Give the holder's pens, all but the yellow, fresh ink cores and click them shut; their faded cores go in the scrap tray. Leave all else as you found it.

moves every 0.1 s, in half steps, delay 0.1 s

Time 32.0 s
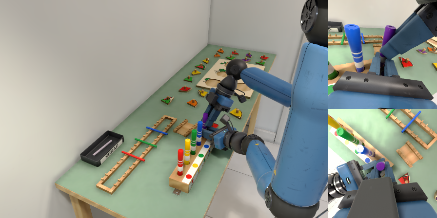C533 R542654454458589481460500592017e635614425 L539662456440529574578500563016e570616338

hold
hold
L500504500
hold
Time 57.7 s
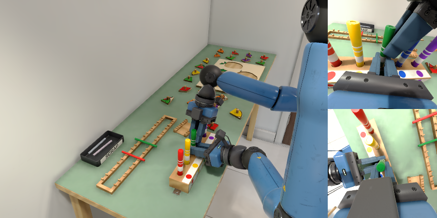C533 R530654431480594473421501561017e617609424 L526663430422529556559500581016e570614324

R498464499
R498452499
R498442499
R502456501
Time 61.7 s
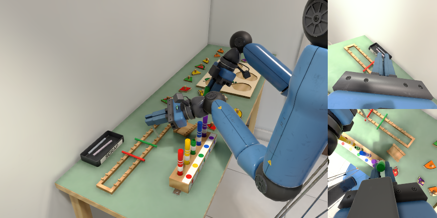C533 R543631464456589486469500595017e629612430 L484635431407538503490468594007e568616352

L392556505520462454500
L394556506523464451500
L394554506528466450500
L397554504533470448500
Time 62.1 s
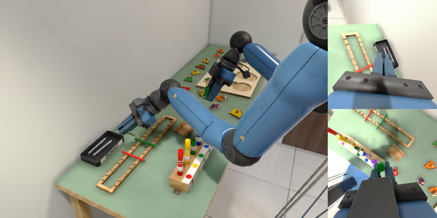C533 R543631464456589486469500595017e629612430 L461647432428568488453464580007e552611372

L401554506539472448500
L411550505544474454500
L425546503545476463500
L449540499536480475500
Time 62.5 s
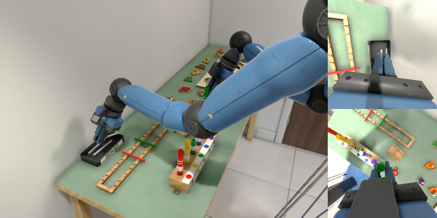C533 R543631464456589486469500595017e629612430 L440658433458591500425465557007e528597382

L471532498526486486500
L490520499515492494500
L498506499
hold
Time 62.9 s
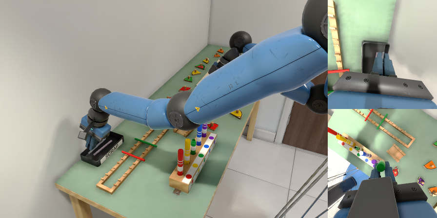C533 R543631463456589486469500595017e629612430 L434664433466593512418464544007e518590382

L500500500
hold
L500502500
L503518499501502498500
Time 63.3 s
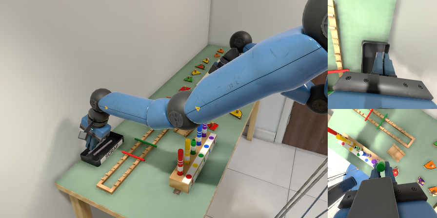C533 R543631464456589486469500595017e629612430 L434664433466593512418464544007e518590382

L504534499500504500500
L505540498500506500500
L504536499500504500511
L501520498
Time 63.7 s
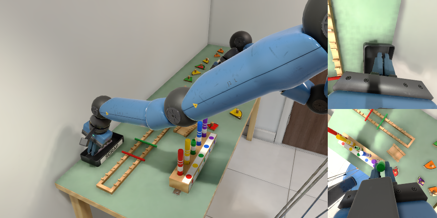C533 R543631464456589486469500595017e629612430 L435671433467593513419465546007e516588383

hold
hold
hold
hold
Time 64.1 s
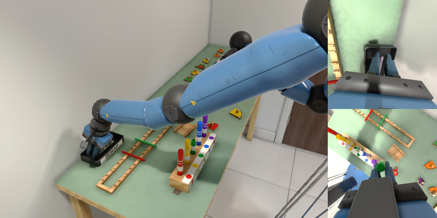C533 R543631464456589486469500595017e629612430 L435673433466593513419464546018e515587383

L500496500
L499478502
L502456501501500498508
L514442503502492494500
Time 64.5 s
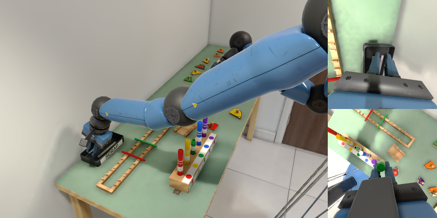C533 R543631464456589486469500595017e629612430 L435670433467593513419465546018e516588383

L529442508503478491500
L558462516508454484500
L585486519510434476500
L598500522511424474500
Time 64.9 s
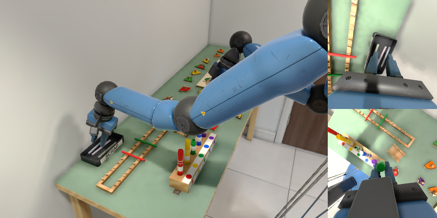C533 R543631463456589486469500595017e629612430 L444660435473596510407471523026e522594381

L602502523509422475500
L607504520508420477500
L610506519507418479500
L610506519504420482500
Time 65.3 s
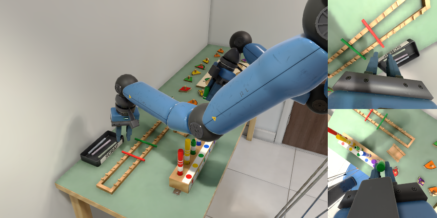C533 R543631464456589486469500595017e629612430 L467660440486599505407488464026e531599382

L608506518503422484500
L598510517503430486500
L585514512502440488500
L557522507501460492500
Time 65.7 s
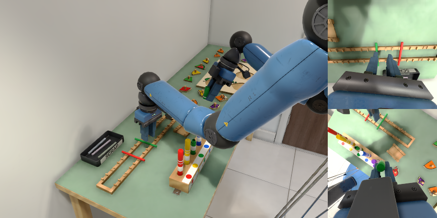C533 R543631464456589486469500595017e629612430 L489662444495600502440498420026e541604381

L530528504501478496500
L512522502
L504512501500498500500
hold
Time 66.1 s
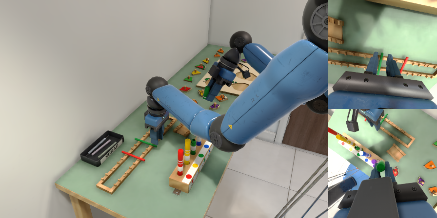C533 R543631464456589486469500595017e629612430 L495667445497600502453500412026e545606380

hold
hold
L501516498500498500500
L502534501500496500500
L502540501
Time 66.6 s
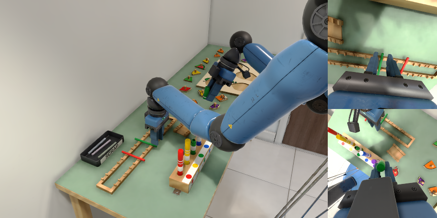C533 R543631464456589486469500595017e629612430 L495668445497600502453500412026e545606380

L500534500500498500481
L500520500
hold
hold
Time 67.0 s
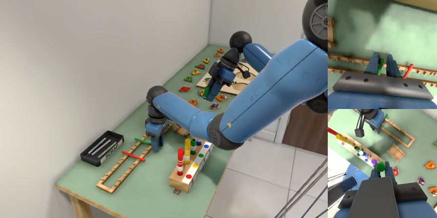C533 R543631464456589486469500595017e629612430 L495676445497600501455500411026e544605381

L501500498
hold
L501496498500500500497
L501478498
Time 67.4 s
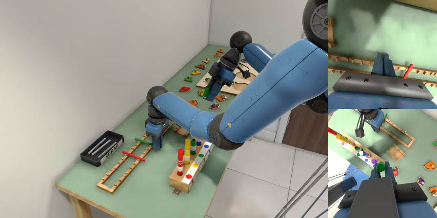C533 R543631464456589486469500595017e629612430 L495676445497600501455500411007e544605381

L500456500499504502500
L503444497493522514500
L506444494486542527500
L511450491483558536500
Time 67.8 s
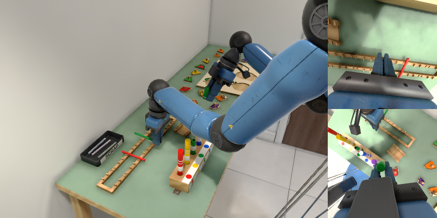C533 R543631464456589486469500595017e629612430 L495668445492600500449496414007e546606379

L515456488479564543500
L516458484476566545500
L515458486474566544500
L517458487472564545500
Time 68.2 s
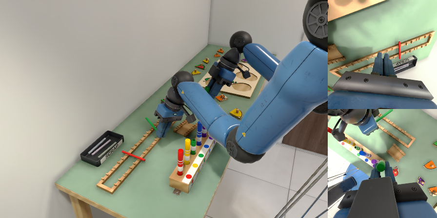C533 R543631464456589486469500595017e629612430 L498657442461592496422465448007e556611373

L520458486468562544500
L522458486466562543500
L522456486463560544500
L524456487461558546500
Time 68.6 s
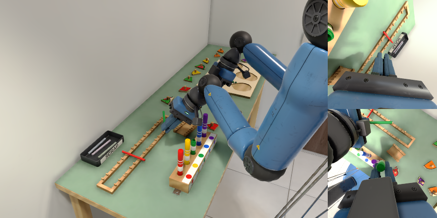C533 R543631464456589486469500595017e629612431 L503648439433574502426433499007e565615362

L525456488459556545500
L526456486456554546500
L528456486454550547500
L530458487453548549500
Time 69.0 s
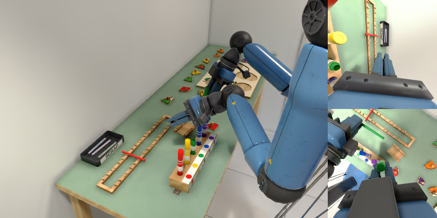C533 R543631464456589486469500595017e629612430 L508638436415550516462421548007e570617348

L532458488453546549500
L532458486451544551500
L534460487450542552500
L538462488452538553500
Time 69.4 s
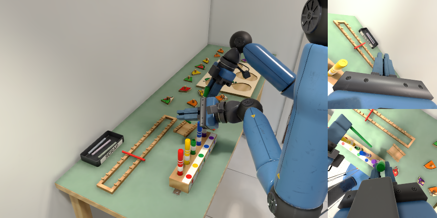C533 R543631464456589486469500595017e629612430 L515628434409526533512441579007e571616334

L540466488454536552500
L536476489459530545500
L530488492466524537500
L523502495477518524500
